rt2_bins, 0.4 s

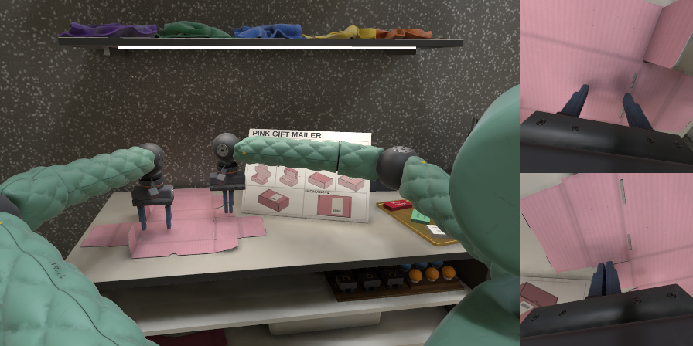R 943 -23 36, 0 1 -100, 33 94 0, 4. L 944 208 28, 0 0 -100, 33 95 0, 62. Base. Camera -30 325 505, 86 -41 -32, -43 -90 0

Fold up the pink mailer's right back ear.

0 132 101 116 128 128 128 255 128 128 113 128 126 128 104 128 128 128
